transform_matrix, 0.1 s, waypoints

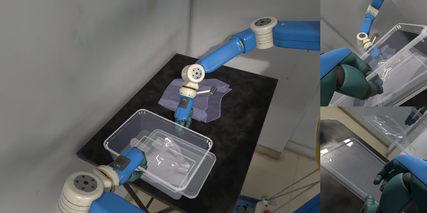R 540 37 48, -10 11 -99, 5 99 11, 15, tips 17 26 106, 17 68 107, 6 43 75. L 549 325 176, 0 -37 -93, -1 93 -37, 0, tips 15 -41 124, 21 -52 126, 5 -55 125. Base. Camera 329 604 727, 36 -65 -67, -89 -46 -2
right matrix: -0.994 0.052 -0.099 0.540 0.041 0.993 0.114 0.037 0.104 0.109 -0.989 0.048; gripper: 0.015; thumb: 0.017 0.026 0.106; index: 0.017 0.068 0.107; middle: 0.006 0.043 0.075
left matrix: -1.000 -0.012 0.001 0.549 -0.011 0.927 -0.374 0.325 0.004 -0.374 -0.927 0.176; gripper: 0.000; thumb: 0.015 -0.041 0.124; index: 0.021 -0.052 0.126; middle: 0.005 -0.055 0.125
base: 0.000 0.000 0.000

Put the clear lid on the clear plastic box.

right matrix: -0.994 0.049 -0.097 0.542 0.037 0.992 0.118 0.048 0.102 0.113 -0.988 0.032; thumb: 0.018 0.026 0.106; index: 0.017 0.069 0.108; middle: 0.006 0.043 0.074
left matrix: -1.000 -0.012 0.001 0.549 -0.011 0.929 -0.370 0.325 0.004 -0.370 -0.929 0.176; thumb: 0.022 -0.065 0.114; index: 0.020 -0.036 0.119; middle: 0.005 -0.047 0.121
